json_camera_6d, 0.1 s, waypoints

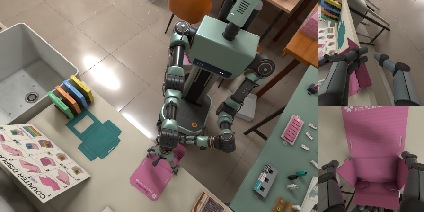R 13 277 967, -11 64 76, -81 -50 30, 126, tips 0 -81 141, 12 74 146, -12 88 138. L 124 181 1061, -85 3 52, 52 20 83, 13, tips 0 15 145, 12 -15 147, -12 -14 146. Base. Camera 1039, 12 -45 -89
{"right": {"position": [0.013, 0.277, 0.967], "rotation": [-0.572, 0.588, -0.572, -0.813, -0.499, 0.300], "gripper": 0.126, "thumb": [0.000, -0.081, 0.141], "index": [0.012, 0.074, 0.146], "middle": [-0.012, 0.088, 0.138]}, "left": {"position": [0.124, 0.181, 1.061], "rotation": [0.085, -0.979, 0.187, 0.517, 0.204, 0.831], "gripper": 0.013, "thumb": [0.000, 0.015, 0.145], "index": [0.012, -0.015, 0.147], "middle": [-0.012, -0.014, 0.146]}, "base": [0.000, 0.000, 0.000]}

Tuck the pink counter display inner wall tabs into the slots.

{"right": {"position": [0.013, 0.278, 0.968], "rotation": [-0.577, 0.583, -0.571, -0.808, -0.506, 0.300], "gripper": 0.126, "thumb": [0.000, -0.077, 0.143], "index": [0.012, 0.074, 0.146], "middle": [-0.012, 0.083, 0.141]}, "left": {"position": [0.119, 0.179, 1.062], "rotation": [0.085, -0.978, 0.190, 0.518, 0.206, 0.830], "gripper": 0.012, "thumb": [0.000, 0.015, 0.146], "index": [0.012, -0.015, 0.146], "middle": [-0.012, -0.015, 0.147]}, "base": [0.000, 0.000, 0.000]}
